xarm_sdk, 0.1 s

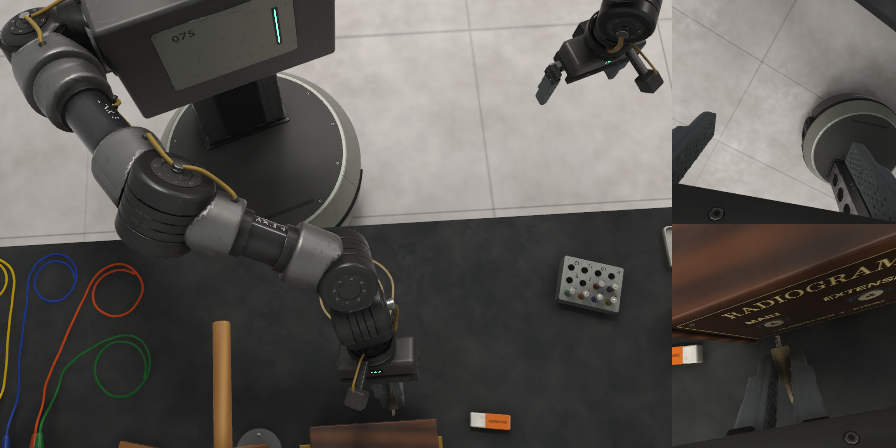R 715 36 52, 54 5 -84, -30 -92 -26, 13. L 383 484 160, 0 0 -100, 0 -100 0, 110. Base. Camera 729 -56 1135, -27 10 -96, 37 93 0
right.set_servo_cartesian([714.8, 36.4, 51.6, -163.0, -28.9, -26.6])
right.set_gripper_position(97)
left.set_servo_cartesian([382.9, 484.2, 160.1, 180.0, 0.0, 0.0])
left.set_gripper_position(850)
base.move(0.0, 0.0, 0.0)

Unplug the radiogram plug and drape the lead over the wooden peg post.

right.set_servo_cartesian([705.0, 38.0, 66.4, -161.3, -29.0, -30.6])
right.set_gripper_position(0)
left.set_servo_cartesian([382.5, 484.2, 160.3, 180.0, 0.0, 0.0])
base.move(0.1, 0.0, 0.0)
